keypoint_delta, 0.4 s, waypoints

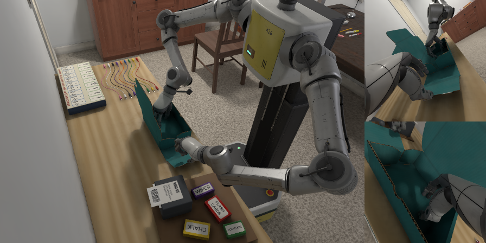R -69 892 936, -6 100 2, -60 -2 -80, 45, tips 14 20 134, 25 81 136, 7 81 135, -11 44 72. L 37 845 692, -27 92 28, 64 39 -67, 50, tips 13 -15 135, 26 -81 135, 7 -81 136, -11 -44 71. Base. Camera 911, 2 69 72, 100 -3 0

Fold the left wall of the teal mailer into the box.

R501508500493500488511500512t501505500i500501500m500500500r500500500 L485475529490495512510505492t502486498i500501500m500500500r500500500 B500500500
